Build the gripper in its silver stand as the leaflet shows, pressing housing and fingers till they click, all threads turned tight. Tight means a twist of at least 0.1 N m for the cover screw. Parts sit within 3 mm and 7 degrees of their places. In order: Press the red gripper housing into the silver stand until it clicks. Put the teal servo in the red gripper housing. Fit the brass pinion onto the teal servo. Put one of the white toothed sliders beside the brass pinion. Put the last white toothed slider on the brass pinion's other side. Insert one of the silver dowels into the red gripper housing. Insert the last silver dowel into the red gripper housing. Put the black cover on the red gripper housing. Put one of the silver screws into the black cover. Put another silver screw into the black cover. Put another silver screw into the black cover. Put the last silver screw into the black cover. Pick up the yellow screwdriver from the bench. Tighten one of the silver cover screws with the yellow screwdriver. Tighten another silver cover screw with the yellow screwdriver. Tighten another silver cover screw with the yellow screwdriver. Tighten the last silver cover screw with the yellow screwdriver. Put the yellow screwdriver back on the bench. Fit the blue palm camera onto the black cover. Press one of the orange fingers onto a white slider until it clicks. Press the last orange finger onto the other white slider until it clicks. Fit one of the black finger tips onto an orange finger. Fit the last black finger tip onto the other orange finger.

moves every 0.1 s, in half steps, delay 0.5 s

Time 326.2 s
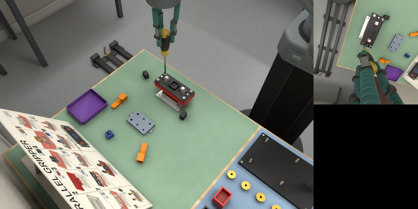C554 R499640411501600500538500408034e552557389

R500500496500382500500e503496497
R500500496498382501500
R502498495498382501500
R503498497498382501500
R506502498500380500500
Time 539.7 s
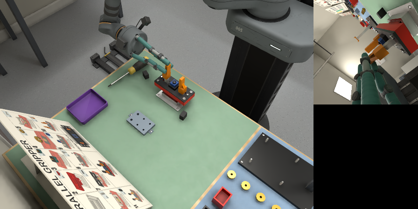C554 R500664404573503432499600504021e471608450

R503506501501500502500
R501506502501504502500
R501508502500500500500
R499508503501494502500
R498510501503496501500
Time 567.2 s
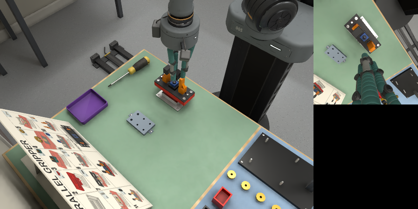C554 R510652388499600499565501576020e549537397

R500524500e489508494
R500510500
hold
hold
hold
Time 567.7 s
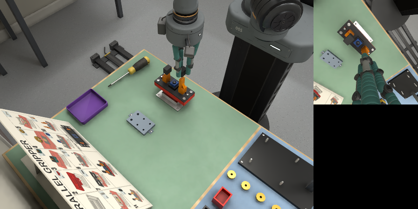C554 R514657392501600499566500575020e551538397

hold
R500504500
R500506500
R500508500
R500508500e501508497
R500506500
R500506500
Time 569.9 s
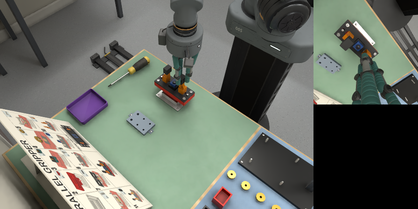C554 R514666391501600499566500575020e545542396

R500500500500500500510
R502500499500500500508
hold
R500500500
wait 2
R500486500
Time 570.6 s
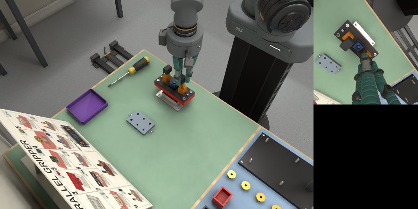C554 R514666392500600499566500575023e545542396

R500466500500500500507
R503438503
R508416509500500500516
R517406519
R524412525499500498511
R520434522
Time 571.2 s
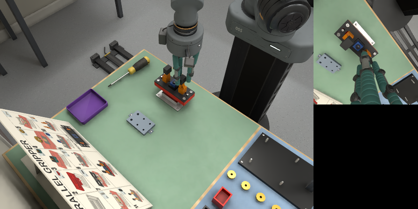C554 R514664391500600499566500575028e546542396

R513460514
R508482508
hold
R500500500
hold
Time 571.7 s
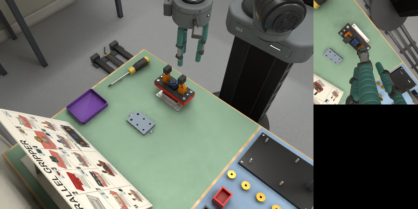C554 R518642396499600499566502575050e565535399

hold
hold
hold
hold
hold
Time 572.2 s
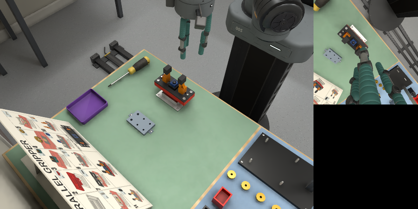C554 R519638397500600499567501575050e569535400

hold
hold
hold
hold
hold
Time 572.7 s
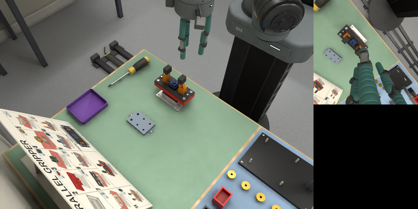C554 R519638397500600499567500575050e569535400

hold
hold
hold
hold
hold
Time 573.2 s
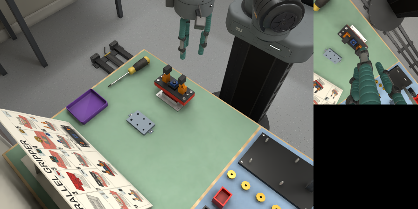C554 R519638397500600499567500575050e569535400

done
